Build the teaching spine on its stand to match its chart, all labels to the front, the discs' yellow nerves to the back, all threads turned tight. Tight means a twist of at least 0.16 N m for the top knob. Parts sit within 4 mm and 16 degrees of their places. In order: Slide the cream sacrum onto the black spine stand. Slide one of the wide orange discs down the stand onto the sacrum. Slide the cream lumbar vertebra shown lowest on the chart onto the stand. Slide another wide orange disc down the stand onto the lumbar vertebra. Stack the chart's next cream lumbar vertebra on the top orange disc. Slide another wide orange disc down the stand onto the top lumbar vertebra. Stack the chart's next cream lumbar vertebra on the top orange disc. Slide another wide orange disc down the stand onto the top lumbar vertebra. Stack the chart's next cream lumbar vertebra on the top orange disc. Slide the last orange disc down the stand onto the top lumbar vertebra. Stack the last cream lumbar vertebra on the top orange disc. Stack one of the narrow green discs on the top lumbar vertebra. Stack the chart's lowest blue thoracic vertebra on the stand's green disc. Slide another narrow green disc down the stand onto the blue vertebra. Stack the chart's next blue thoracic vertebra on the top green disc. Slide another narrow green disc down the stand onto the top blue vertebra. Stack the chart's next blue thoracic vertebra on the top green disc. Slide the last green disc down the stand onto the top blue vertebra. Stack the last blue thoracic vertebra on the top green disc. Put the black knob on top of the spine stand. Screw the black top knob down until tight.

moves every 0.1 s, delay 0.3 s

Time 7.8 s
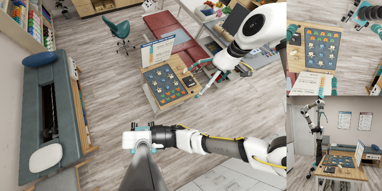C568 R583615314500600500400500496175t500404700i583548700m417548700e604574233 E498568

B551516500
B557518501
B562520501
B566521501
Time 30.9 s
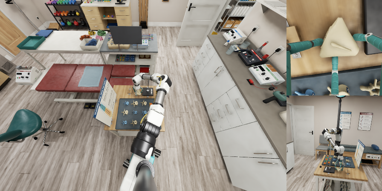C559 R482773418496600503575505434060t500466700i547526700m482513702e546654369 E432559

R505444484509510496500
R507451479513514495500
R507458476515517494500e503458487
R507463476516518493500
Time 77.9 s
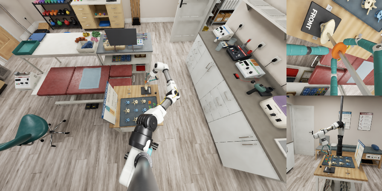C562 R517757433463593498407463496041t500482668i527515700m472515701e569691347 E431561

R499531499
R499517498
hold
hold
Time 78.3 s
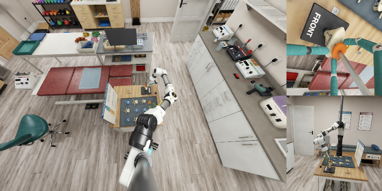C562 R517775433463593498407463496041t500482668i527515700m472515701e566699346 E431561

hold
Ri505503500m495503500
Ri506503501m494503501
R499499499i506504501m494504501
Ri505503500m496503500
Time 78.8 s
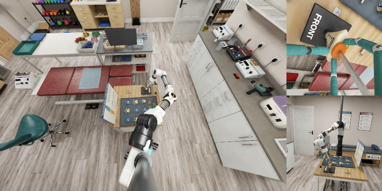C562 R517778433463593499407463496041t500482668i527515700m472515701e565700346 E431561

Ri502502499m498502499
Ri502502499m498502499
Ri502502499m498502499
hold
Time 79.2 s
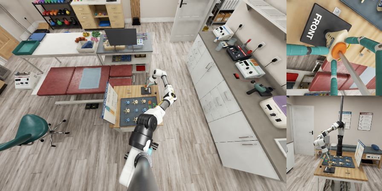C562 R517779433463593499407463496051t500482668i533519701m466519702e565700346 E431561

hold
R508497498m500500499
R518496498
R530495495
R536494489
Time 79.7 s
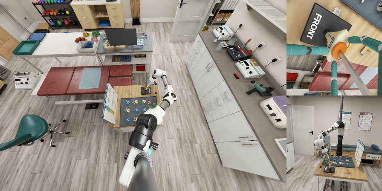C562 R517779433463593499407463496056t500482668i536521700m463521700e565700346 E431561

R534496475
R527498459
R516502445e530514455
R504505438
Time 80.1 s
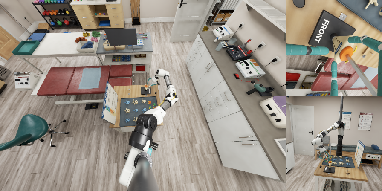C562 R526777431463593499407463496056t500482668i536521700m464521699e568699344 E431561

R486509439500498500500
R470512445499496500500
R455515455499494501500
R446517464499494501500
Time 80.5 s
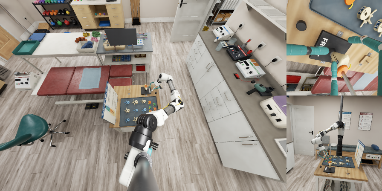C562 R531778415463593499407463496056t500482668i536521700m464521699e578702330 E431561

R441518470499493501500
R439518473499493500500
R438518474499493500500e480518510
R439518474499493500500
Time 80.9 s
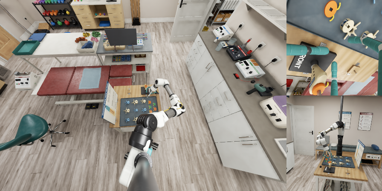C562 R518783401463593497408463490056t500482668i536521700m464521699e581707321 E431561

R441517474500494500500
R445516476500494500500
R453513480500495501500
R464510484500496501500
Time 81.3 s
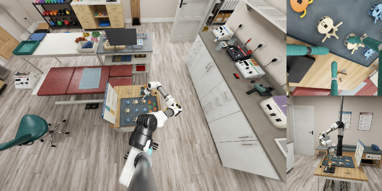C562 R498790392464593493409463484056t500482668i536521700m464521699e577712323 E431561

R478506489
R489502494
hold
hold
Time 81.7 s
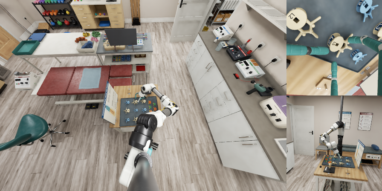C562 R484794386464593491410463479056t500482668i536521700m464521699e571716326 E431561

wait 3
R502506500
R505514501
R506522501
R504524500
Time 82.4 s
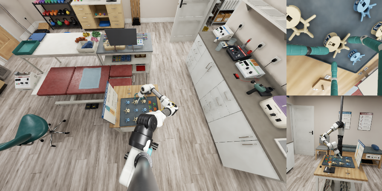C562 R483795385463593491410462478056t500482668i536521700m464521699e570717326 E431561

R502523499
R501519499
R500512499
hold
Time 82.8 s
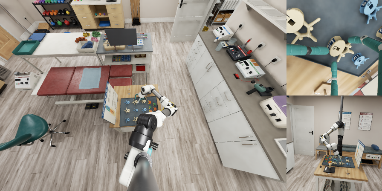C562 R484801386463593491410462478056t500482668i536521700m464521699e569718325 E431561

hold
hold
hold
Ri489494500m510494500
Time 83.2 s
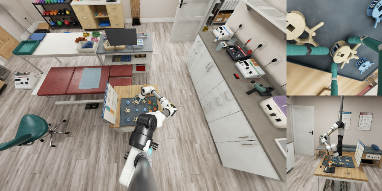C562 R484806386463593491410462478056t500482668i536521700m464521699e568720325 E431561

hold
Rm509494500
Ri492496499m510495500
Ri488494498m512495499
Ri485493497m514496498
